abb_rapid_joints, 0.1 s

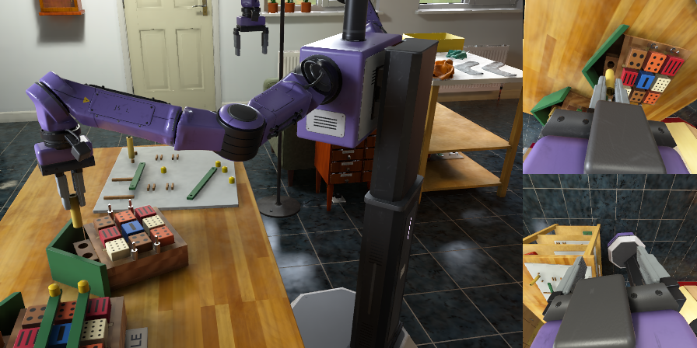R joints 144 36 41 88 100 101 -142, 529 -244 278, 0 0 -100, -62 -79 0, 94. L joints 138 99 60 69 -56 -130 -10, 337 725 154, 0 0 -100, -46 -89 0, 17. Torso joints 739. Base. Camera -406 1239 596, 47 -78 -42, -86 -52 0
T_ROB_R: MoveAbsJ [144.3,35.9,41.4,88.3,100.4,101.3,-141.8], vmax, fine, tool0;
T_ROB_R: g_MoveTo 94.0;
T_ROB_L: MoveAbsJ [137.8,98.9,60.1,68.6,-55.7,-130.3,-10.0], vmax, fine, tool0;
T_ROB_L: g_MoveTo 16.9;
Set_torso [739.4];
Set_base [0.0,0.0,0.0];

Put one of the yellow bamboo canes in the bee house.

T_ROB_L: MoveAbsJ [137.6,99.6,59.4,69.1,-56.7,-128.7,-10.9], vmax, fine, tool0;
T_ROB_L: g_MoveTo 12.2;
